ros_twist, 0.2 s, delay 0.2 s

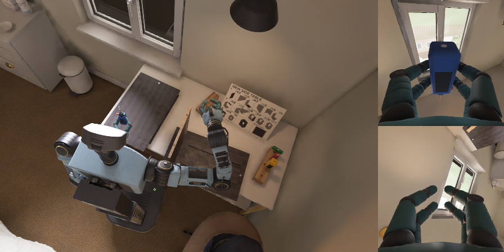R 390 -356 1479, 86 27 -43, -42 85 -31, 12, tips 19 -14 131, 19 14 131, -19 14 131, -19 -14 131. L 409 155 952, 93 25 26, -26 97 -2, 34, tips 18 27 131, 19 -23 129, -19 -24 129, -19 27 132. Base. Camera -172 -333 2448, 41 4 -91, 27 -96 8

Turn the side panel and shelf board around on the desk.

right_twist: {linear: {x: 0.022, y: 0.146, z: -0.222}, angular: {x: -0.59, y: 0.60, z: 0.60}}
right_gripper: {position: 0.012}
right_thumb: {thumb_x: 0.000, thumb_y: 0.000, thumb_z: 0.000}
right_index: {index_x: 0.000, index_y: 0.000, index_z: 0.000}
right_middle: {middle_x: 0.000, middle_y: 0.000, middle_z: 0.000}
right_ring: {ring_x: 0.000, ring_y: 0.000, ring_z: 0.000}
left_twist: {linear: {x: 0.000, y: 0.000, z: 0.000}, angular: {x: 0.00, y: 0.00, z: 0.00}}
left_gripper: {position: 0.019}
left_thumb: {thumb_x: 0.000, thumb_y: 0.000, thumb_z: 0.000}
left_index: {index_x: 0.000, index_y: 0.000, index_z: 0.000}
left_middle: {middle_x: 0.000, middle_y: 0.000, middle_z: 0.000}
left_ring: {ring_x: 0.000, ring_y: 0.000, ring_z: 0.000}
cmd_vel: {linear: {x: 0.000, y: 0.000}, angular: {z: 0.00}}
